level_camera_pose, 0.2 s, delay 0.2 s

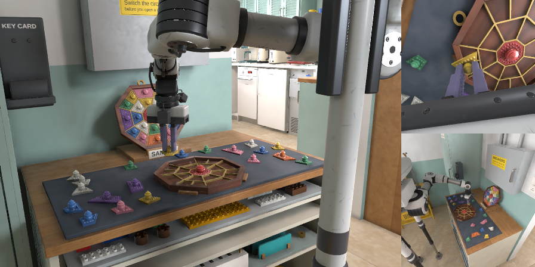R -98 277 957, -1 100 1, 97 1 -24, 15. Base. Camera 365, -1 24 97, 100 3 0
R475569489499600501597501476015 B500500500

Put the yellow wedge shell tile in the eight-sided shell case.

R490572491499600501597501526000
